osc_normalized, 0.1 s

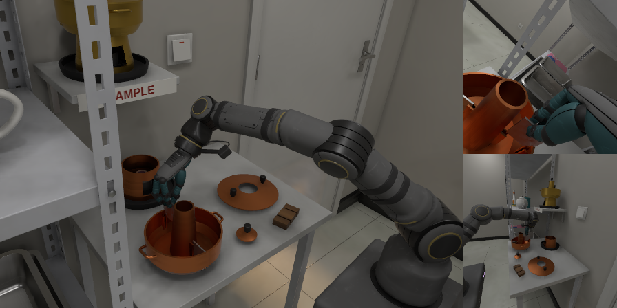R 505 303 916, -8 8 -99, 10 99 7, 0, tips 13 33 104, 18 43 106, 3 45 105. Base. Camera -37 712 1427, 58 -65 -49, -71 -70 7

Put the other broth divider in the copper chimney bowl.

[-0.003, 0.000, -0.054, 0.006, -0.001, 0.000, 1.00, 0.000, 0.000, 0.000, 0.000, 0.000, 0.000, 0.000, 0.000, 0.000, 0.000, 0.000, 0.000]
